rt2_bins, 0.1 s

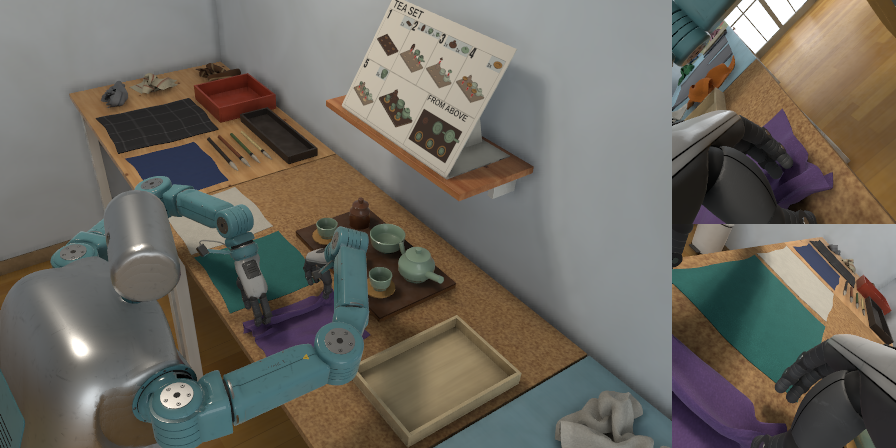R 645 9 44, -1 0 -100, 10 99 -1, 47, tips 15 16 124, 21 77 125, 4 77 125. L 470 30 44, 0 1 -100, 10 99 1, 47, tips 15 -16 124, 21 -78 125, 4 -78 125. Base. Camera -63 -944 1098, 50 63 -59, 79 -62 1

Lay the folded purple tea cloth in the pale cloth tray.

0 128 128 130 128 128 128 131 128 128 128 128 128 128 128 128 128 128 128 130 128 128 128 132 128 128 128 128 128 128 128 128 128 128 128 128
